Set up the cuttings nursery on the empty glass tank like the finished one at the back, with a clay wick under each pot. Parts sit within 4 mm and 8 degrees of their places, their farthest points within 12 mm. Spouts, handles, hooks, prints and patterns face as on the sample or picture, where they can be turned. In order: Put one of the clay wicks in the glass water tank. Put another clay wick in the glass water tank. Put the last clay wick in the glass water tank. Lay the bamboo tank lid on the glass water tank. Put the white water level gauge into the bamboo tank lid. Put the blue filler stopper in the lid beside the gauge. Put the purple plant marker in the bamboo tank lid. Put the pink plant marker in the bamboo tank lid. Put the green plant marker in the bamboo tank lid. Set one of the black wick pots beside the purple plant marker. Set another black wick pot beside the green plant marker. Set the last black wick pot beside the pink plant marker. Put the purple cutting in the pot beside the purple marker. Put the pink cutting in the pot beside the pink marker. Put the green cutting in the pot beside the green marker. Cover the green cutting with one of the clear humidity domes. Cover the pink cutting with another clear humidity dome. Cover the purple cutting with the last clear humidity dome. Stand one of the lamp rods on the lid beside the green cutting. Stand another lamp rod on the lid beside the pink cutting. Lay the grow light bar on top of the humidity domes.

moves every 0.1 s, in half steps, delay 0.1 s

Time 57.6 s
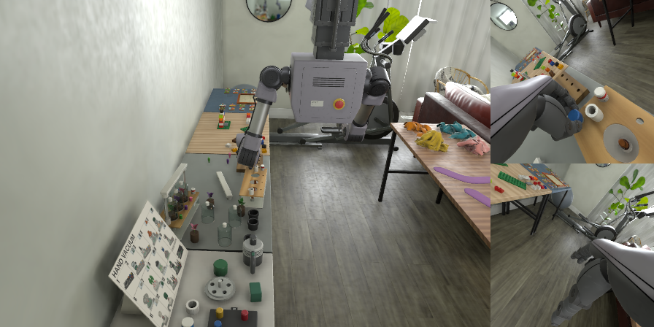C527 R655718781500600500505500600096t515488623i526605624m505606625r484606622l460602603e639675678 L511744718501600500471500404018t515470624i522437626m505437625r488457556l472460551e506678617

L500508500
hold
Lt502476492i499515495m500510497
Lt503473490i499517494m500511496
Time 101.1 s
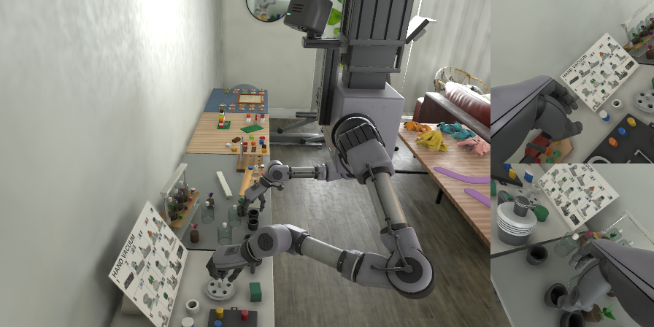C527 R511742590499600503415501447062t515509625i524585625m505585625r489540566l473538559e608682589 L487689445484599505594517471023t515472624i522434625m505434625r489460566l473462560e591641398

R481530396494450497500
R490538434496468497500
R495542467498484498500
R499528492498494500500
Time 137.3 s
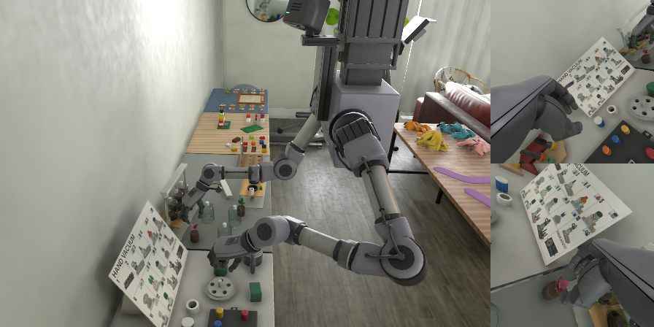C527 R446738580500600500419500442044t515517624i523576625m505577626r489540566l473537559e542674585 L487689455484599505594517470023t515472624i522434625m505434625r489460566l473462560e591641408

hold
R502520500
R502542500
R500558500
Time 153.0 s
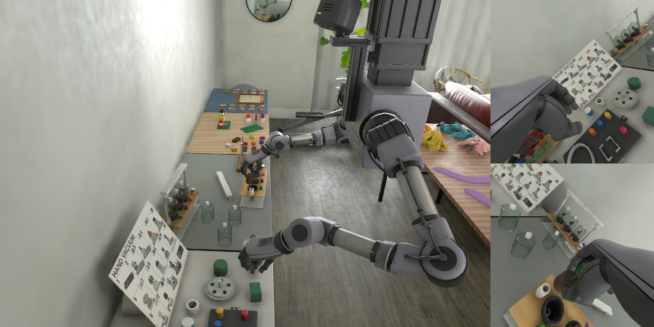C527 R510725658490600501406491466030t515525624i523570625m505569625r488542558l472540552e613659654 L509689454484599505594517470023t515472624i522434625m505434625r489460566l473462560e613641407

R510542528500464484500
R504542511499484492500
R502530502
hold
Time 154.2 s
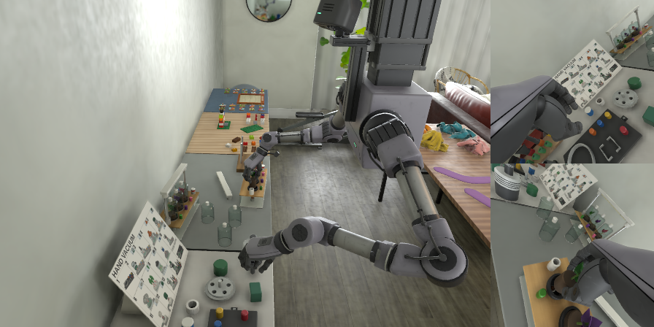C527 R513736663499600501416500446029t514525624i522569625m505569625r488542558l472540552e604663651 L509689454484599505594517470023t515472624i522434625m505434625r489460566l473462560e613641407

R500526500i500498499
R500530500
R500528500
R500524500
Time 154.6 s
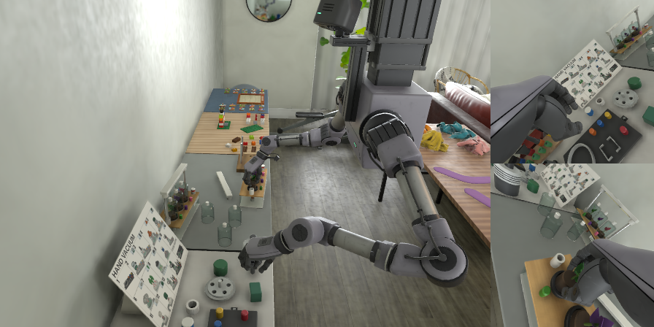C527 R513743663499600501416500446029t514525624i522569625m505569625r488542558l472540553e602666648 L509689454484599505594517470023t515472624i522434625m505434625r489460566l473462560e613641407

R498514500
hold
hold
hold
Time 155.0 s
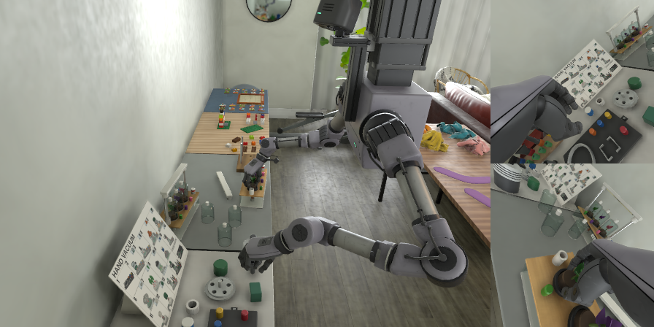C527 R513744663499600502416500446029t514525624i522569625m505569625r488542558l472540553e601667647 L509689454484599505594517470023t515472624i522434625m505434625r489460566l473462560e613641407

Rt501504500i500498500m500498500r500500501
Rt500501500i500499500m500499500
Rt500499500i500501500m500501500r500500499
Rr500500499
Rt500499500i500501500m500501500
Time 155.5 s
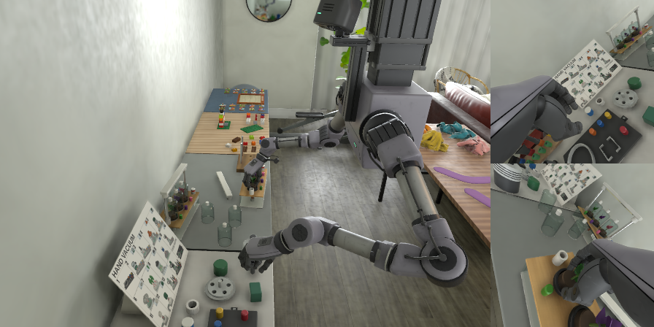C527 R513744663499600502416500446032t514523625i523570625m505569625r488542558l472540553e601667647 L509689454484599505594517470023t515472624i522434625m505434625r489460566l473462560e613641407

Ri500502500m500501500
Rt500497500i500504500m500503500
Ri500504500
Ri500502500
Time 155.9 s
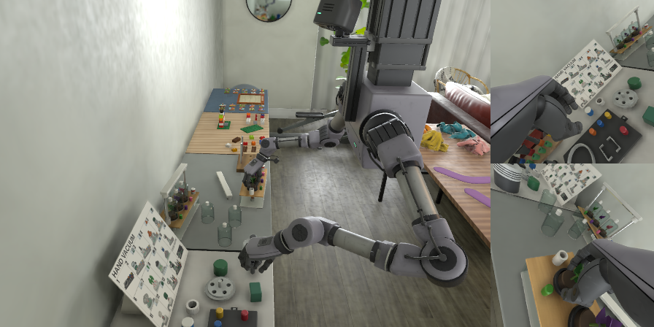C527 R513744663499600502416500446036t514521625i523573625m505572625r488542557l472540553e601667647 L509689454484599505594517470023t515472624i522434625m505434625r489460566l473462560e613641407

Rm500502500r500499504l500499503
R500496500t501499500r500499505l500499504
R500480500t501497500i500502500m500504500r500499506l500499504
R500456500r500499505l500499504
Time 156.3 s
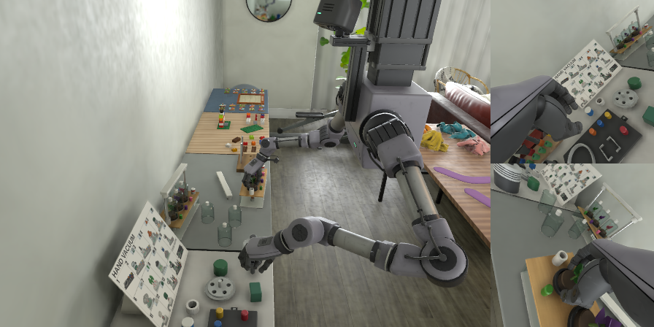C527 R513742663499600502416500446040t515519624i523574625m505575625r489541562l473539556e602666648 L509689454484599505594517470023t515472624i522434625m505434625r489460566l473462560e613641407

R500424500i500502500
R497400493500498500500
R487400466500492500500t500499500r500500501
R475418434498486498500t500498500i500501500m500501500
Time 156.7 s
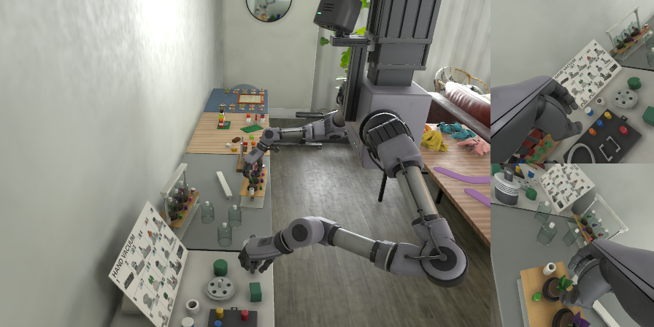C527 R512723661499600502417500444044t515517624i523576625m505577625r489540566l473538559e608658656 L509689454484599505594517470023t515472624i522434625m505434625r489460566l473462560e613641407

R465462406498482498500t500495500i500505500m500504500
R457496391498478500500t500492500i501508500m500508500
R454518384498478500500t500490500i501510500m500510500
R456522388500478500500t500491500i501508500m500508500
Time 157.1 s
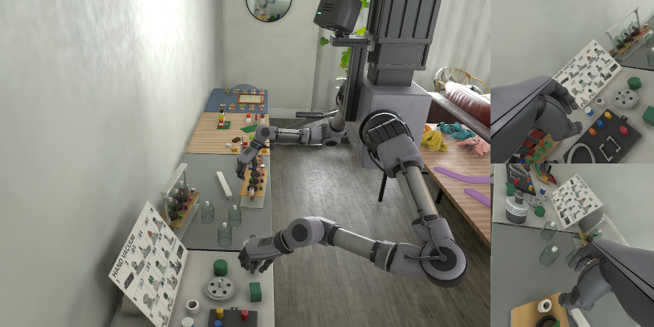C527 R503720638499600501427500432060t515510625i524584625m505584625r489540566l473538559e599670642 L509689454484599505594517470023t515472624i522434625m505434625r489460566l473462560e613641407

R456524386500476500500m500505500
R454526384498476500500
R456526386498476500500i500501500
R458524389500478498500
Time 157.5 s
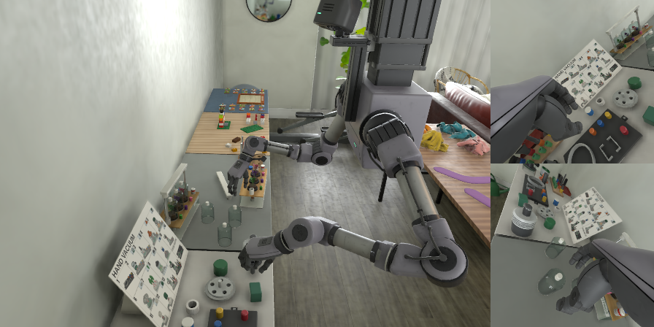C527 R493725614499600500440500420070t515504625i524589625m505589625r489540566l473538559e585679618 L509689454484599505594517470023t515472624i522434625m505434625r489460566l473462560e613641407

R456526384500478498500
R454524384500478500500
R458524389500476500500
R461524395500478500500
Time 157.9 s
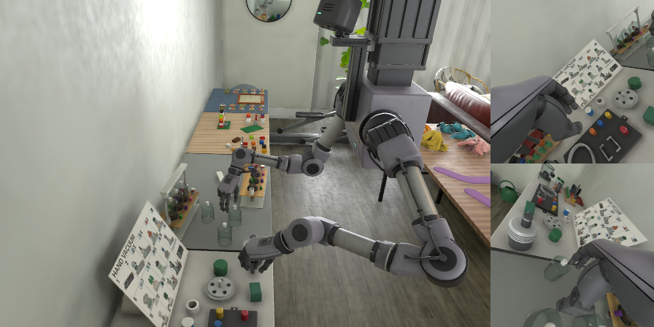C527 R484731589500600500454500411070t515504624i524589625m505589625r489540566l473538559e570678597 L509689454484599505594517470023t515472624i522434625m505434625r489460566l473462560e613641407

R471528425500486500500
R486532459500492500500
R496524487
R498510498
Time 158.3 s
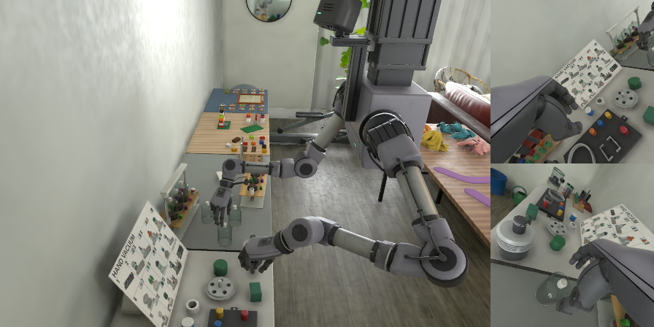C527 R480737578501600500462501408070t515504624i524589625m505589625r489540566l473538559e564674589 L509689454484599505594517470023t515472624i522434625m505434625r489460566l473462560e613641407

hold
hold
hold
R500512500
R500524500
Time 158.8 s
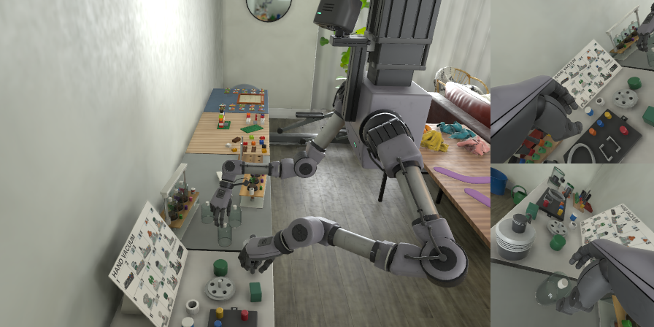C527 R480738578500600500461500408070t515504624i524589625m505589625r489540566l473538559e563674589 L509689454484599505594517470023t515472624i522434625m505434625r489460566l473462560e613641407

R502536500
R500544500
R500544500
R500534500t500501500i500498500m500498500
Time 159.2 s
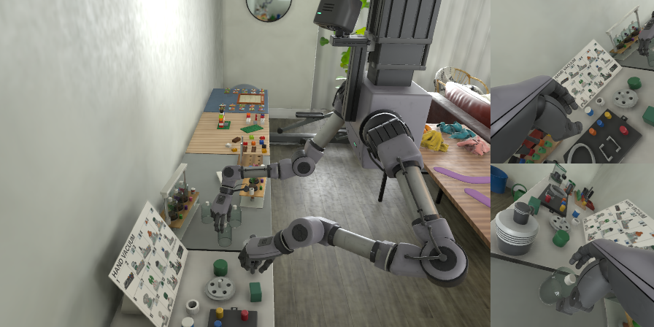C527 R480748578501600500461500408070t515504624i524589625m505589625r489540566l473538559e561673590 L509689454484599505594517470023t515472624i522434625m505434625r489460566l473462560e613641407

R500518500500500502500t500505500i499494500m500495500
R500508500
Rt500504500i499495500m500495500
Rt500504500i500495500m500495500
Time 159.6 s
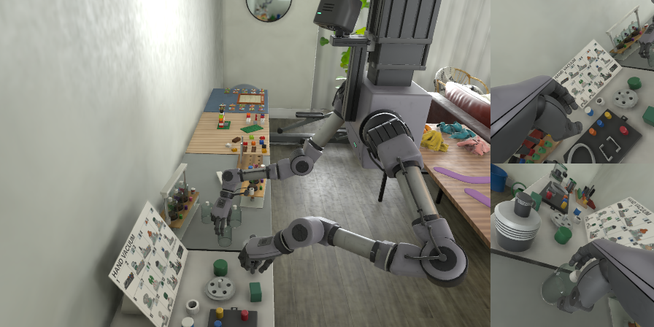C527 R480749578500600500461500408061t515508624i524583625m505584625r489540566l473538559e560672590 L509689454484599505594517470023t515472624i522434625m505434625r489460566l473462560e613641407

Rt500499500i500499500m500495500
Rt501500500m500499500
R500498500t501505500i500498500m500499500r500500499
R500494500t500511500i500495500m500497499r500500497l500500498
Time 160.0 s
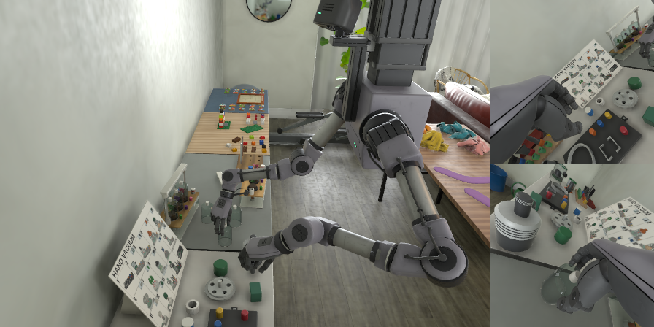C527 R480749578500600500461500408060t515507624i524583625m505582626r489540566l473538559e560672590 L509689454484599505594517470023t515472624i522434625m505434625r489460566l473462560e613641407

R500476502t500514500i500494500m500495499
R501454506r500500497l500500497
R507424519496502501500t501512499i499493500m500494499r500500497
R515406539492504503500l500500498
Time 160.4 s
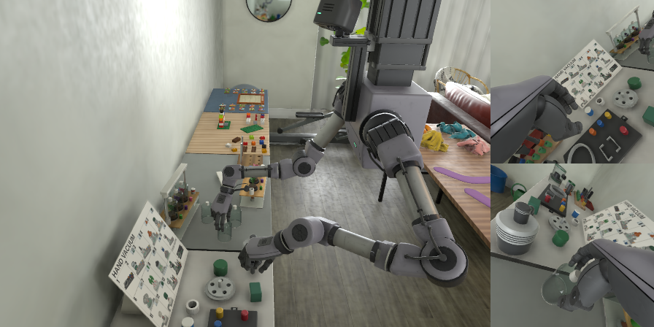C527 R480739580499600499461498408058t515509625i524582626m505582625r489540562l473538556e565675591 L509689454484599505594517470023t515472624i522434625m505434625r489460566l473462560e613641407

R525408566487506504500r500500497l500500498
R533418590485506508500
R541434605483508508500r500501497l500501498
R543444609481508507500
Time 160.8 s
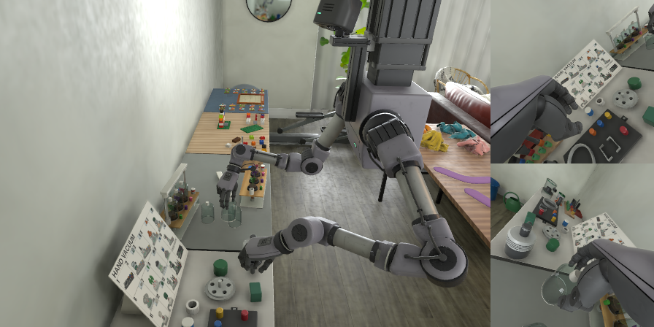C527 R487721597493599489456487411058t515509624i524582626m505582625r489540559l473538554e577679610 L509689454484599505594517470023t515472624i522434625m505434625r489460566l473462560e613641407

R543448609483508508500r500501498l500501498
R542448611487510504500
R542448611492510501500
R541448609498510500500r500501499l500501499
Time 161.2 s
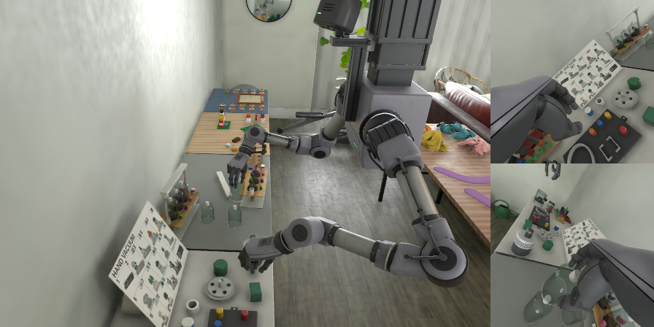C527 R497708623488597481451478416058t515509624i524582626m505582625r488541557l473539552e590670639 L509689454484599505594517470023t515472624i522434625m505434625r489460566l473462560e613641407

R541446609505510495500
R539446607509508491500
R539448605514508490500
R541454605518508488500
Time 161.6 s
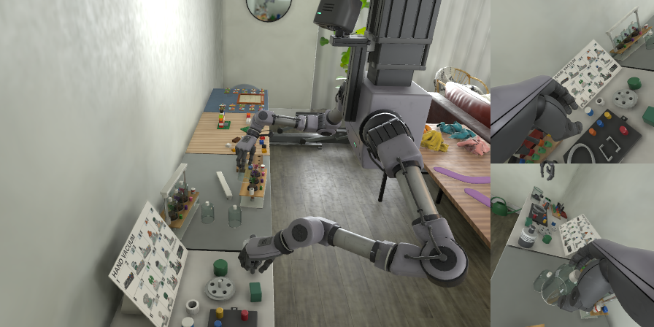C527 R505698644492599488445486418058t515509624i524582626m505582625r488542556l472540551e600651662 L509689454484599505594517470023t515472624i522434625m505434625r489460566l473462560e613641407

R536482598518508488500
R532516588516508490500
R522556556509506493500
R512584528
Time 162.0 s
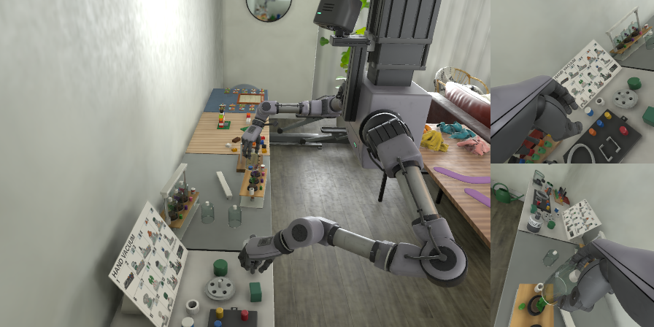C527 R513703663499600499439499420058t515509624i524582626m505582625r488542556l472540551e603641668 L509689454484599505594517470023t515472624i522434625m505434625r489460566l473462560e613641407

R501596506502500498500
R500596500
R498580498
R498558498
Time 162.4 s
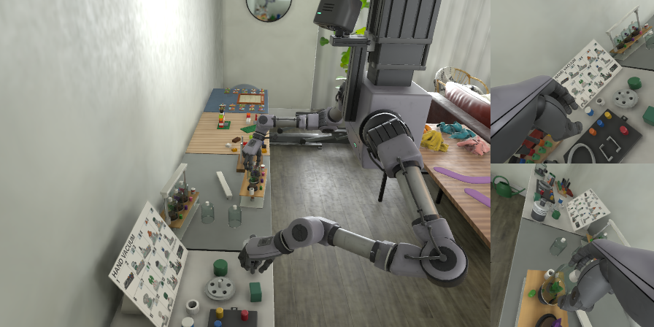C527 R513722663500600499440499420058t515509624i524582626m505582625r488542556l472540551e599656658 L509689454484599505594517470023t515472624i522434625m505434625r489460566l473462560e613641407

R500532500
R500512500
hold
hold
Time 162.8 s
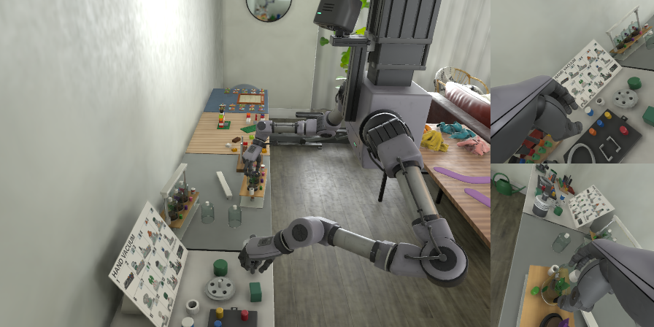C527 R513725663500600500440500420058t515509624i524582626m505582625r488542556l472540551e598658655 L509689454484599505594517470023t515472624i522434625m505434625r489460566l473462560e613641407

hold
hold
R500504502498500498500t501510499i500494499m500495499r500501500
R498512502494500497500t501509499i500495499m500496499
R496516501494500499500t501508500
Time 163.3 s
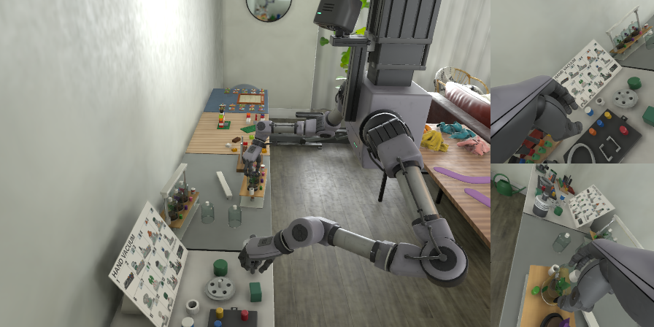C527 R512727663501600497440498420058t515509624i524582625m505581625r488543556l472540551e596659655 L509689454484599505594517470023t515472624i522434625m505434625r489460566l473462560e613641407

R496516501496500499500t501508500i500496500m500497500
R498516500t501507500r500500501
R500516500m500498500
R500510500r500499501l500500501
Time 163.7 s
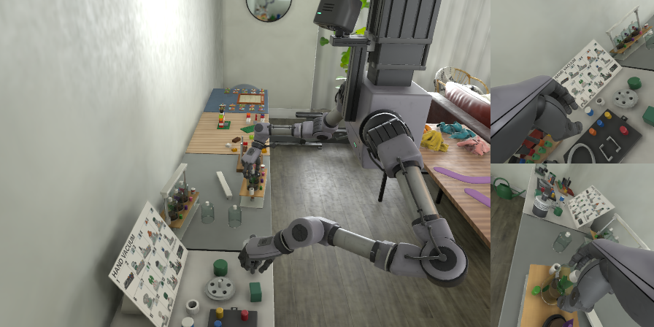C527 R512730663501600496440498420059t515508624i524582625m505582626r488543557l472540551e593660653 L509689454484599505594517470023t515472624i522434625m505434625r489460566l473462560e613641407

R500504500t500507500i500496500r500499501
hold
Rr500500501
Rt500505500i500497500
Rt500502500i500499500m500499500
Rt500499500i500501500m500501500r500500499
hold
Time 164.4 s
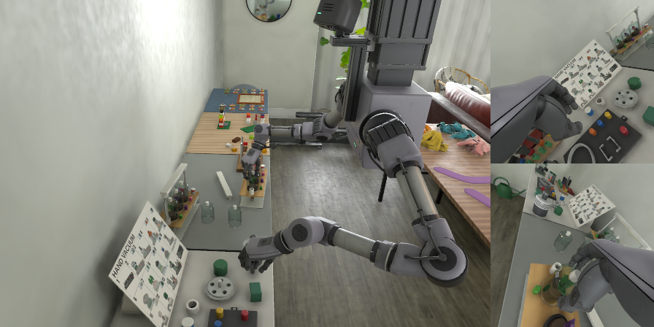C527 R512730663501600496440498420060t515508624i524583625m505582626r488542558l472540552e593660652 L509689454484599505594517470023t515472624i522434625m505434625r489460566l473462560e613641407

Rt500499500i500501500m500501500
Rt500499500i500501500m500501500
Rt500497500i500503500m500503500
hold
Rt500499500m500503500r500499503l500499502
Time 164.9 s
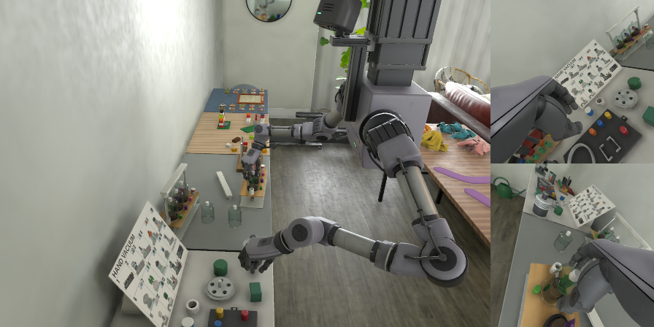C527 R512730663501600496440498420066t515505624i524586626m505585626r488542557l472540552e593661652 L509689454484599505594517470023t515472624i522434625m505434625r489460566l473462560e613641407

Rt500501500r500499505l500499504
R500496500t500500501i500502500m500503500r500499505l500499504
R500480500t500499500i500503500m500503500r500499505l500499504
R500456498r500499504l500499503
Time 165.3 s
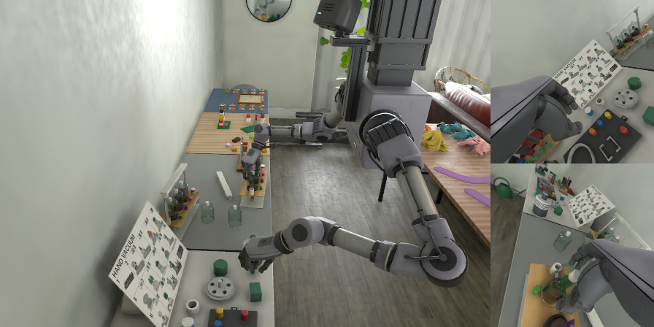C527 R512729663501600496440498420069t515505625i524588626m505588626r489541563l473538557e594660653 L509689454484599505594517470023t515472624i522434625m505434625r489460566l473462560e613641407

R495426491498502502500
R490408474493506507500
R476442442484510514500r500500501l500500501
R467494410477514521500
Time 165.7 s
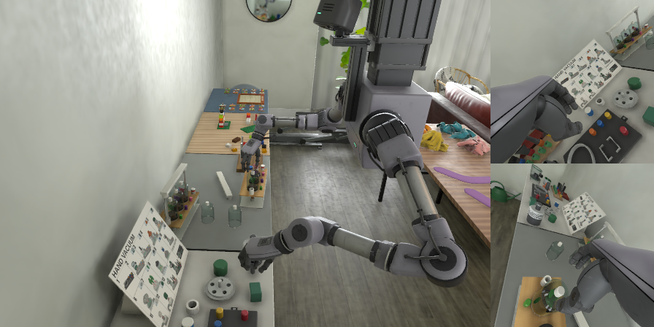C527 R509713657496600492437491423070t515504624i524589626m505589626r489540566l473538559e601653660 L509689454484599505594517470023t515472624i522434625m505434625r489460566l473462560e613641407

R457532391479518519500
R459550395488518512500
R453556392500516502500
R455554394511514492500
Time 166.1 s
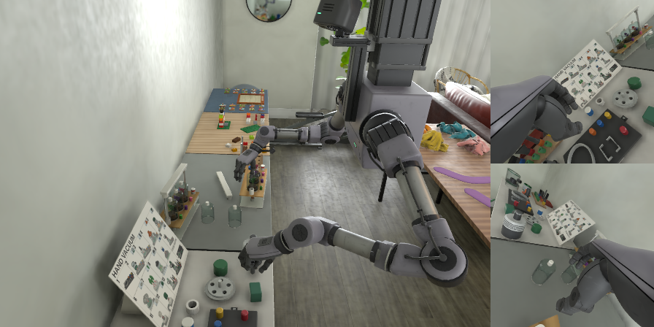C527 R500723634486598484429479433070t515504624i524589626m505589626r489540566l473538560e600669644 L509689454484599505594517470023t515472624i522434625m505434625r489460566l473462560e613641407

R455552396519516483500
R456552401524516477500
R468546429519510483500
R483538461512504490500
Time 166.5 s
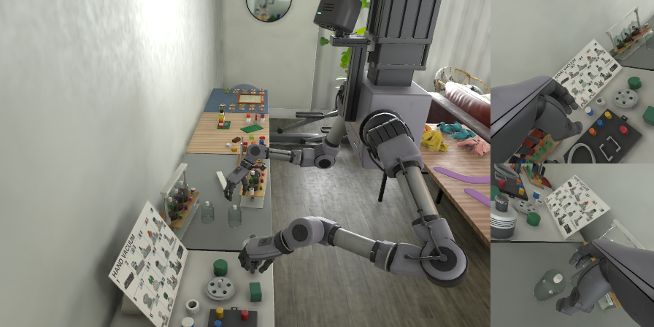C527 R491733614498600498421497439070t515504624i524589626m505589626r489540566l473538560e588681615 L509688453484599505594517470023t515472624i522434625m505434625r489460566l473462560e613641407

R496528487
R499512496
hold
hold
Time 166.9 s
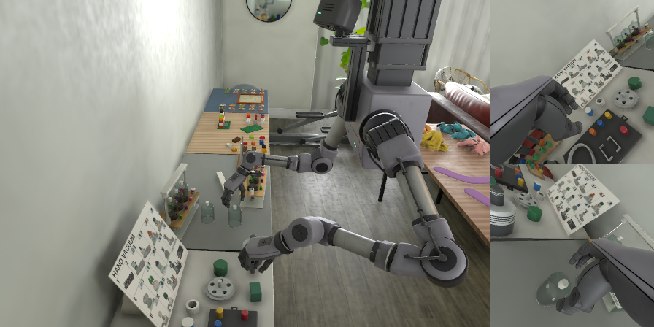C527 R491737613500600500421500439070t515504624i524589626m505589626r489540566l473538560e586681611 L509689454484599505594517470023t515472624i522434625m505434625r489460566l473462560e613641407

hold
R500512502
R500524502
R500536500
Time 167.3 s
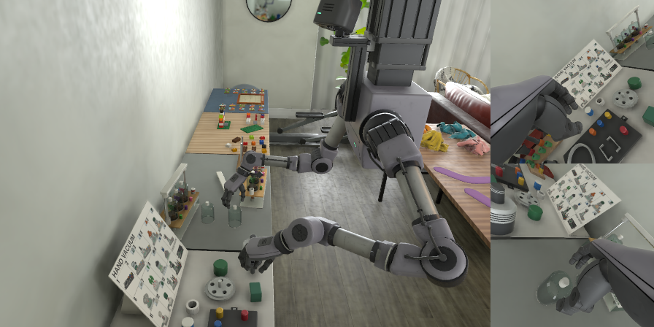C527 R491740613500600500421500439070t515504624i524589626m505589626r489540566l473538560e585681611 L509689454484599505594517470023t515472624i522434625m505434625r489460566l473462560e613641407

R500546500
R500542500
R500534500t500502500i500499500m500498500
R500518500t500506500i500495500m500495500
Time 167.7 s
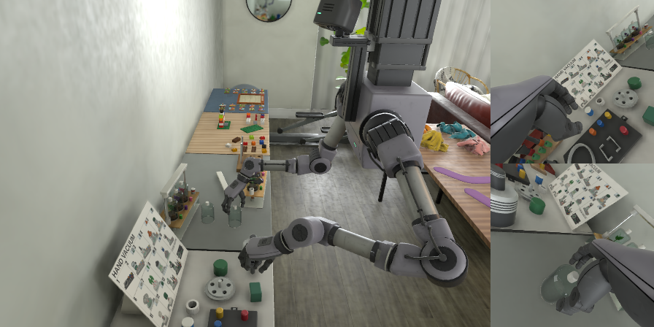C527 R491748613500600500421500439070t515504624i524589625m505589626r489540566l473538560e583681610 L509689454484599505594517470023t515472624i522434625m505434625r489460566l473462560e613641407

R500508500
Rt500505500i500496500m500495500
Rt500505500i500495500m500495500
Rt500500501m500495500
Rt500504500i500499500m500499499
